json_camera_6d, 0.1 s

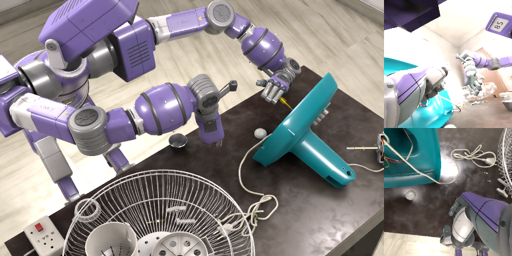R 58 -4 1445, -5 -6 100, 23 97 7, 16, tips 17 25 106, 17 68 107, 6 44 74, -10 40 66. L 202 -63 1498, -54 81 -24, -7 23 97, 0, tips 54 -100 78, 23 -46 56, 5 -44 52, -13 -42 47. Camera 1143, -3 -68 -73
{"right": {"position": [0.058, -0.004, 1.445], "rotation": [0.971, -0.235, 0.033, 0.232, 0.970, 0.070], "gripper": 0.016, "thumb": [0.017, 0.025, 0.106], "index": [0.017, 0.068, 0.107], "middle": [0.006, 0.044, 0.074], "ring": [-0.010, 0.040, 0.066]}, "left": {"position": [0.202, -0.063, 1.498], "rotation": [-0.837, -0.543, 0.068, -0.073, 0.235, 0.969], "gripper": 0.000, "thumb": [0.054, -0.100, 0.078], "index": [0.023, -0.046, 0.056], "middle": [0.005, -0.044, 0.052], "ring": [-0.013, -0.042, 0.047]}}

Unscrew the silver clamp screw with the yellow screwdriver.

{"right": {"position": [0.058, -0.004, 1.445], "rotation": [0.971, -0.235, 0.033, 0.232, 0.970, 0.070], "gripper": 0.015, "thumb": [0.017, 0.026, 0.106], "index": [0.018, 0.069, 0.108], "middle": [0.006, 0.044, 0.074], "ring": [-0.010, 0.040, 0.066]}, "left": {"position": [0.203, -0.063, 1.498], "rotation": [-0.838, -0.541, 0.067, -0.074, 0.234, 0.969], "gripper": 0.000, "thumb": [0.055, -0.100, 0.078], "index": [0.023, -0.048, 0.055], "middle": [0.005, -0.048, 0.052], "ring": [-0.013, -0.044, 0.046]}}
